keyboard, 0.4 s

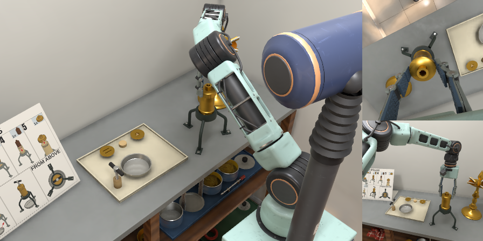R 118 915 1296, 0 100 0, -82 0 -58, 60. Base. Camera 1145, 2 64 77, 100 -2 0

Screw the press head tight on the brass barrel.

> q29 z15
